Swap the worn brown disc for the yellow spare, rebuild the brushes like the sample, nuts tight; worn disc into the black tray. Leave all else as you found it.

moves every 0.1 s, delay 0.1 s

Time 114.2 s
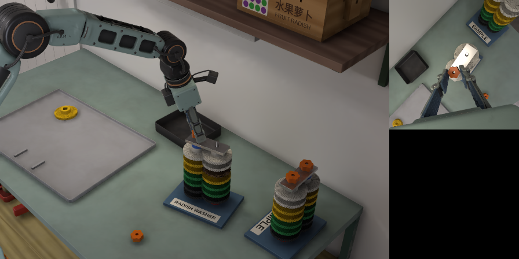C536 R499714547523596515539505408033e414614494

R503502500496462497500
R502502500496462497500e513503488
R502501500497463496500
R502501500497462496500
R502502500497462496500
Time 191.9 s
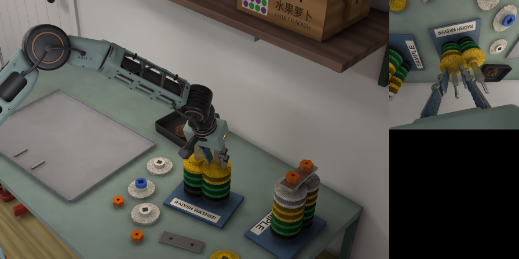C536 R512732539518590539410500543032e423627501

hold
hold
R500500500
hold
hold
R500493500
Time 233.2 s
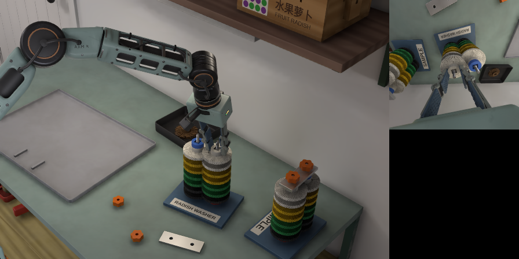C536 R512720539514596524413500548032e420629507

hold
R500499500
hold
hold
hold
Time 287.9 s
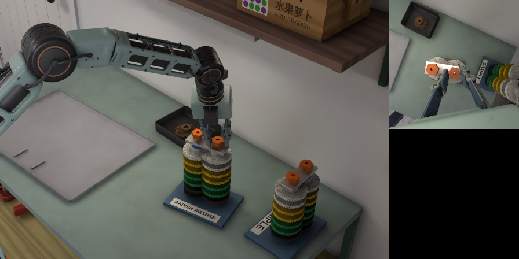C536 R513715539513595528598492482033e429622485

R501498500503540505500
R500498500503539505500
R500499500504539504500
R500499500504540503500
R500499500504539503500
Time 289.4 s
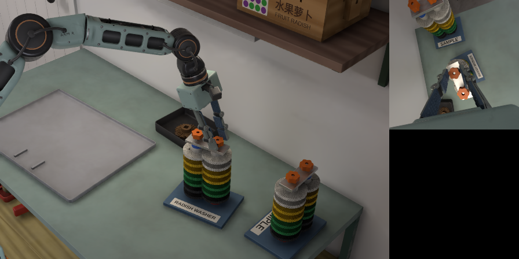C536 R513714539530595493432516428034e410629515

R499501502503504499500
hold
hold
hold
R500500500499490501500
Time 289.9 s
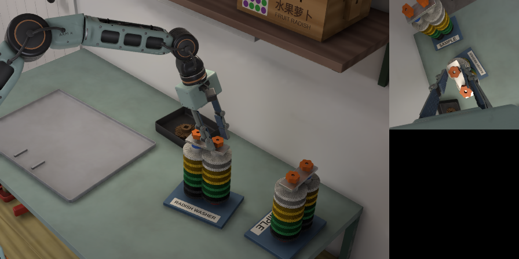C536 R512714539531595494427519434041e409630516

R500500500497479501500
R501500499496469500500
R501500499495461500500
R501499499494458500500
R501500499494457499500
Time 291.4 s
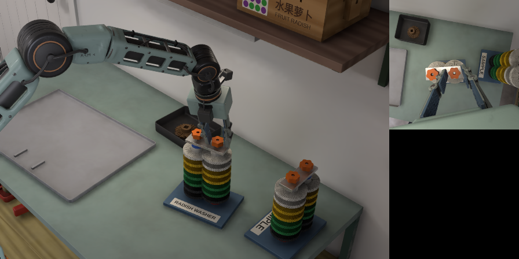C536 R513714539513595528597494475041e426620487

R499500500499457495500
R499500499499457494500
R500501500499457494500e516518495
R500501500500458495500
R500501499501464496500
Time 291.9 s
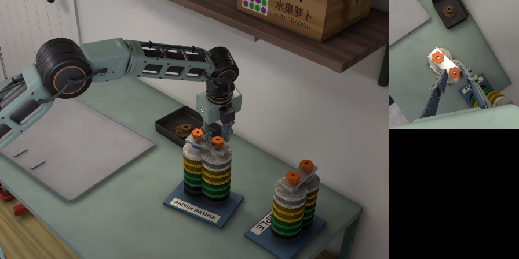C536 R513714539499595530583484553041e436628481

R500501499501474497490
R500500500500486498500
R500500501500496499500
R499500500
R499500500500502500500
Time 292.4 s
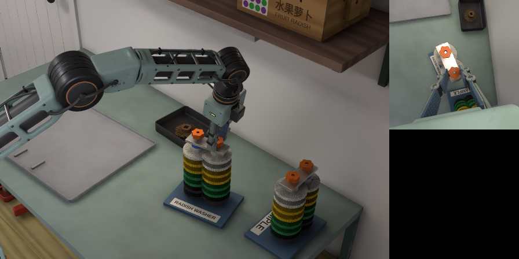C536 R513714539492595530562481576034e441635480

R499500500500509501500
R499500501500518503500
R499500501500528504500
R499499501500536505500
R500499501500539506500
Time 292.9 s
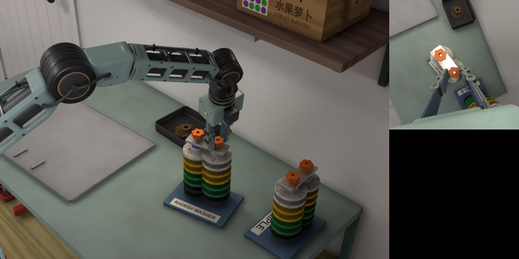C536 R513715539499595531583483553034e437630480

R500499501500539506500
R500499501501539506500
R500499501501539505500
R500499501502539505500e483490517
R501499501502540505500
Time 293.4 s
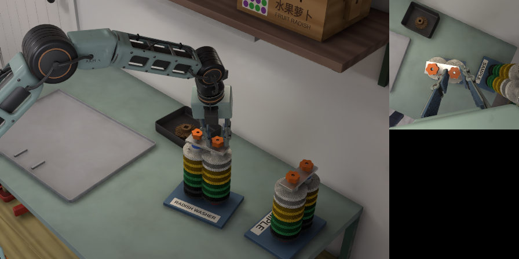C536 R513715539512595528598493482033e429622484

R501499501503540505500
R501499500503539504500
R500499500504539504500
R500499500504540504500
R500499500505540503500
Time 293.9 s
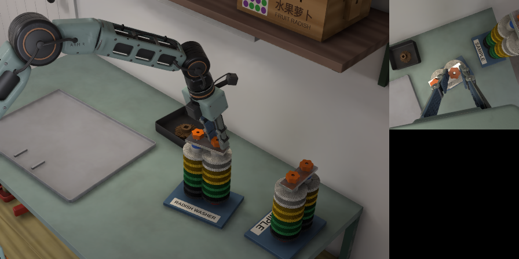C536 R513715539524595520560502420033e420619494

R500499500505539503500
R499499500506540503500
R499499501506539502500
R499500501506539501500
R499500501507539501500
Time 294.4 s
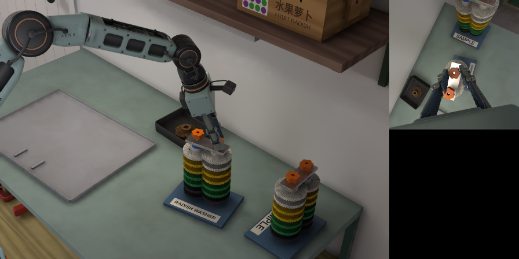C536 R513714539530595506491510401033e413621504

R499500502507539501500
R498500502507539500500
R498500502506533500500
R498500503505524499507
R499501503504513499500
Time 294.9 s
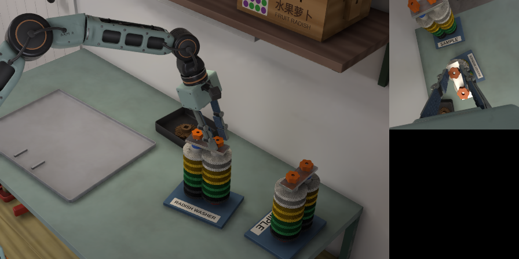C536 R513714539530595493432516429034e410629514

hold
R499501503
hold
hold
hold
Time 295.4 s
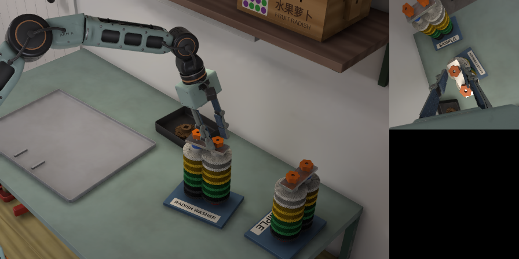C536 R512714540530595493427519434041e410630516

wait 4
R500500499
hold
hold
hold
R501500499499490500500
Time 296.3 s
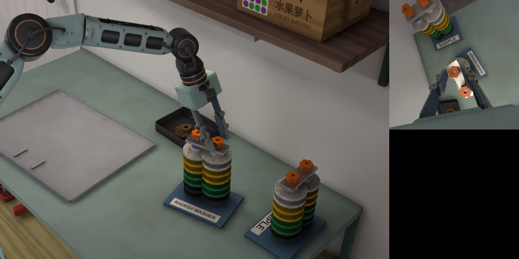C536 R512715539530595494427519434041e410630515

R501500499497479501500e501493493
R501499499496469501500
R501500500495462500500
R501500499495458499500
R500500499494457499500
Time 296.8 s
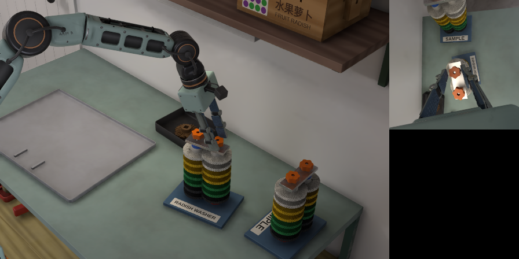C536 R513715539531595502462514409041e411625510

R500500500494456499500
R501500501495456498500
R501500500495457498500
R500500499495456497500
R500500500496456496500
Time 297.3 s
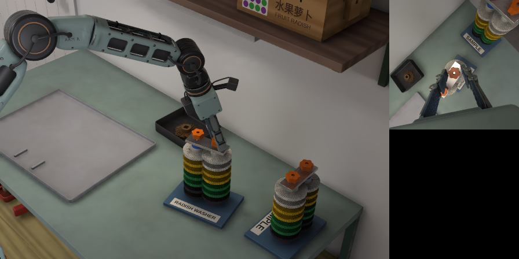C536 R513715539526595516540505409041e418619497

R500500500496457496500
R500501500496457496500
R500501500497456496500e517508485
R500501499498457496500
R500500499498456495500
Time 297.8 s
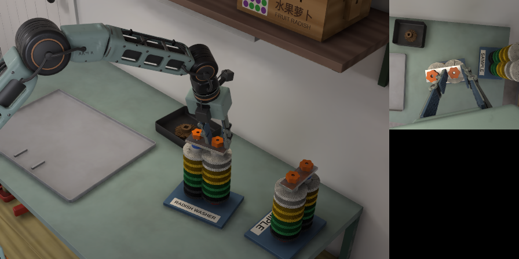C536 R513714539515595527594495467041e426620487

R500501499498456495500
R500500500499457495500
R500501500500456494500
R500501499500458494500
R499501499500465495500
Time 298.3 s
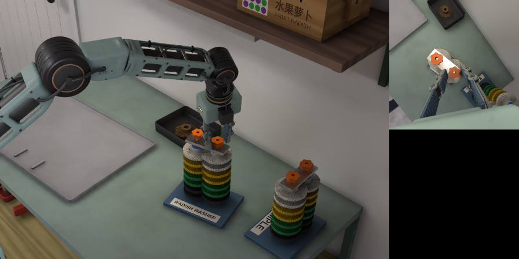C536 R513714539500595531588485546041e436628481

R500501500501474497490
R500500500501486499500
hold
hold
R499500500500502500500
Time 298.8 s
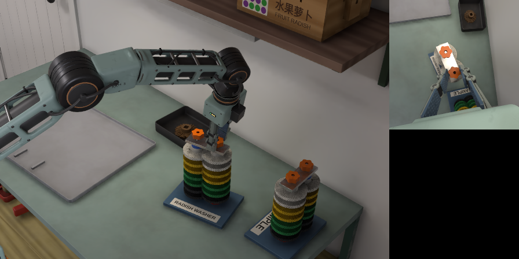C536 R513714539492595530562481576034e441635480

R499500500499509501500
R499500500499518502500
R499500500499529504500
R500500500500536505500
R500499500500539506500
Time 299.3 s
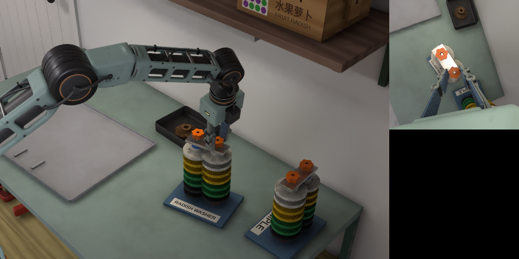C536 R513714539498595531579483558034e437630480

R500499500500540506500
R500499501500539506500
R500499501501539505500
R501498501502539505500e483491516
R501498500503539505500
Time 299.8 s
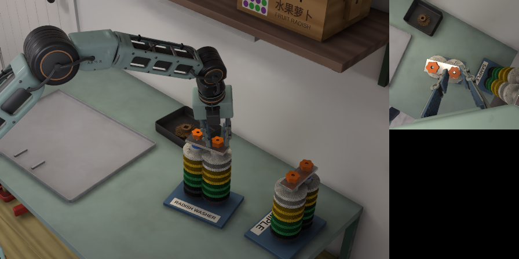C536 R513715539511595529599492489033e429622484

R501498500503540504500
R501498500503539504500
R501498500504538504500
R501498500505539504500
R501499500505540503500
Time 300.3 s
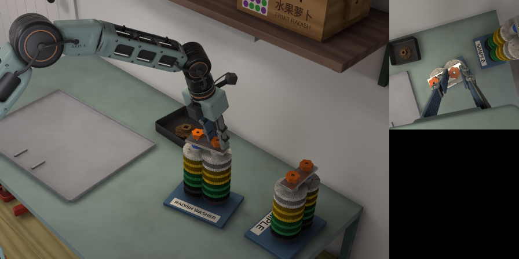C536 R513715539523595521567501425033e421619493

R500499500505540503500
R500499500505540503500
R500499500505539502500
R499499500506539501500
R499499500507540501500
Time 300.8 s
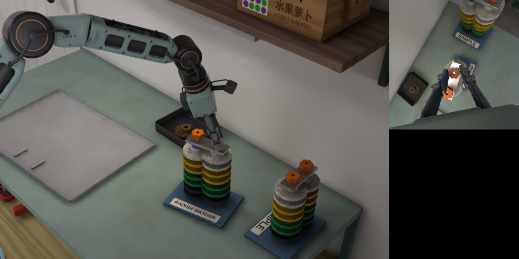C536 R513715539530595508499509400033e414622504

R499499501507539501500
R499500501507538500500
R499500501506531499500
R499500502505524499510
R499500502503513499507
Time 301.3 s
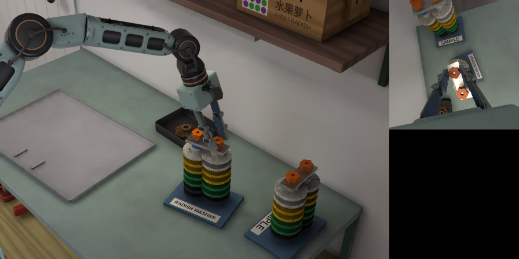C536 R513714539530595495435516426034e411629514

R499500502502504499500
hold
hold
hold
hold
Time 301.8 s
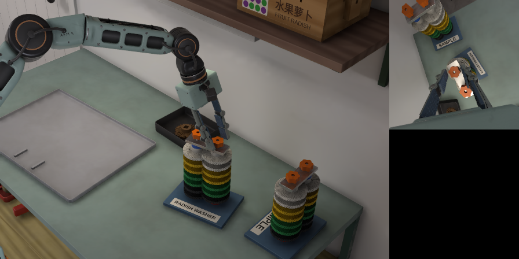C536 R512714539530595494427519434041e410630515

R500500499499490500500e499497499
R501500499497479500500
R501500499496469500500
R501500499495461500500
R501500499494457500500
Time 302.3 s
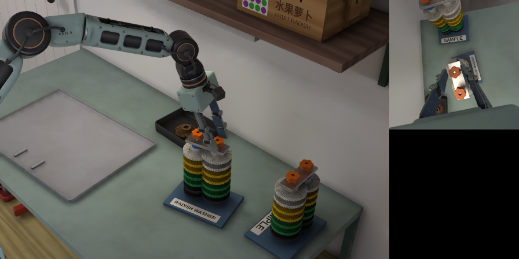C536 R512715539531595500454515412041e410627512

R501500500494456499500
R501500500495457499500
R500500500495456498500
R500500499495457497500
R500500500495456497500
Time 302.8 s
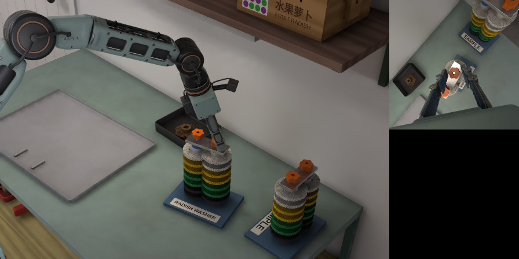C536 R513715539527595515533506406041e416620500

R500500500495456497500
R501501500496456496500
R500501500497457496500
R500500500497456496500
R499500499497457495500e516509488
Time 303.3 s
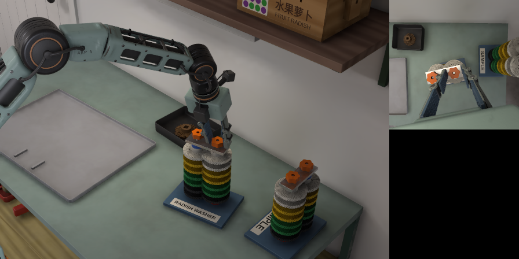C536 R513714539516595526591496459041e425620488

R500501500498456495500
R499501500498457495500
R500501499499457495500
R500500499500457495500
R500501499500458494500
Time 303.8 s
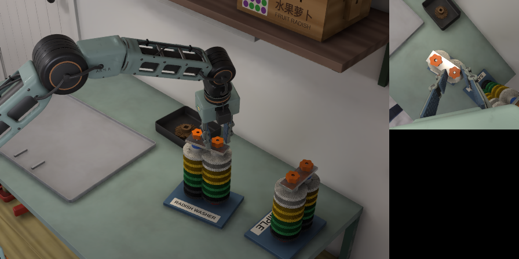C536 R513714539501595531591487539041e434626482

R500501500501465495500
R500500500501473497490
R500500500500485498500
hold
hold
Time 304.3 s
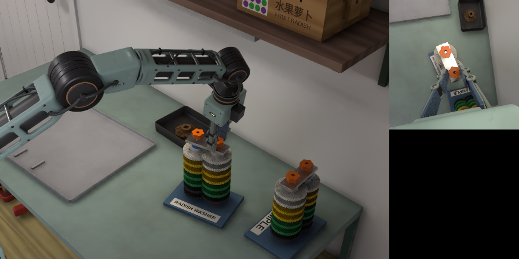C536 R513714539492595530561481577034e441635480

R499500500500502501500
R499500500500509502500
R499500500500519502500
R499500500499529504500
R500500501499536505500
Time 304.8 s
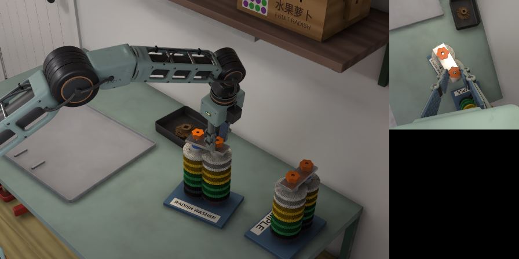C536 R513714539497595531575482563034e439632479

R500500501500539506500
R500499501501539506500
R500499501501539506500
R500499501501540505500
R501498501502539505500
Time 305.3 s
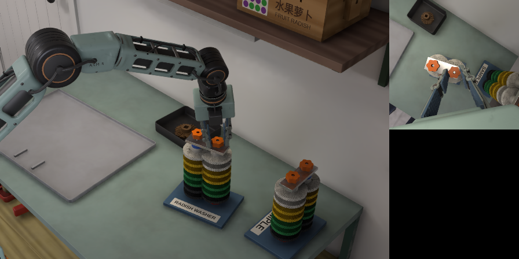C536 R513715539510595529600491496033e431623483

R501498501503539505500e484492517
R501498500503540504500
R501498500503540504500
R501498500504539504500
R501499500504539504500
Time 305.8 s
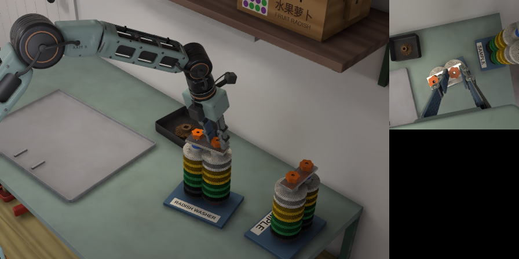C536 R513715539522595522572500430033e422619491

R501499500504540503500
R500499500505539503500
R500499500506539502500
R500499500506540502500
R500499500506540501500
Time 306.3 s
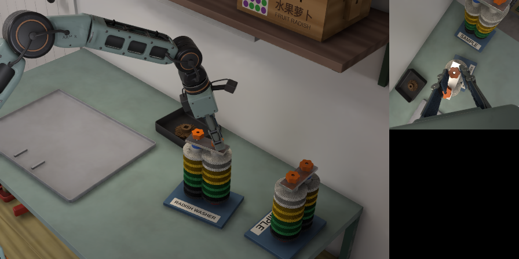C536 R513715539529595509506508401033e415620502

R500499500507540501500
R499500501507539500500
R499500501507538500500
R499500501506532499500
R499500501505524499507
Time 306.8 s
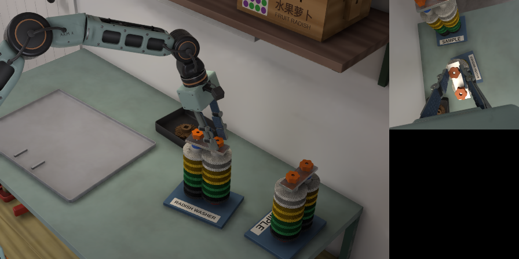C536 R512714539530595496439516422034e411627513

R499500502503513499500
hold
R500501499
R500501499501500500500
R500500499
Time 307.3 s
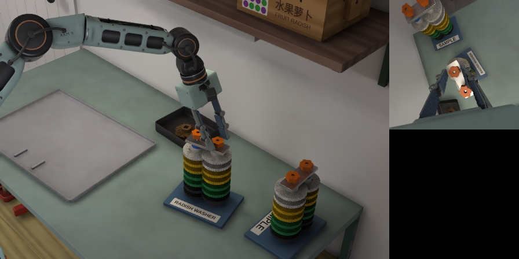C536 R512714539530595493427519434041e410630515

hold
hold
hold
R501500500498490500500
R501500500497479500500
R501500499496468500500e501488488
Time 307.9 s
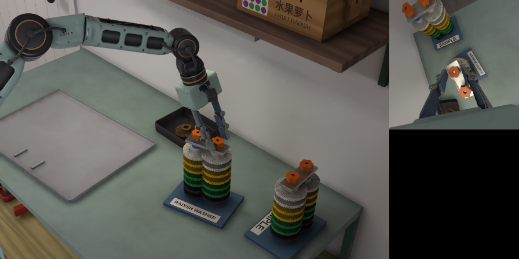C536 R512714539530595495431518430041e410629514

R500500499495461500500
R501500499494458500500
R501500500494457499500
R501500500495457499500
R500500500495457498500
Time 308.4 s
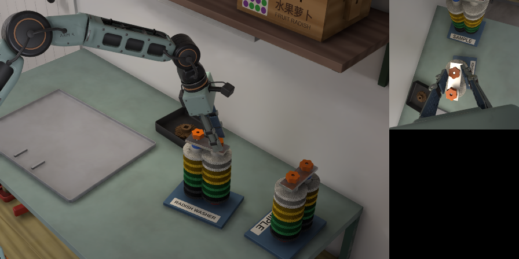C536 R513715539530595508493510401041e413622505

R500500499495457498500
R500500500495457497500
R501500500496457497500
R500501500496456496500
R500501500497457496500
